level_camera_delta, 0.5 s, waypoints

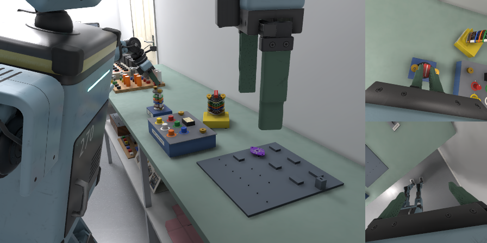R 78 106 326, 0 100 0, -2 0 -100, 110. L -142 372 1439, 47 86 19, 39 -1 -92, 15. Base. Camera 547, -2 37 93, 100 4 0

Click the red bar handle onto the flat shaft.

R500500500 L500512500500500500493 B500500500
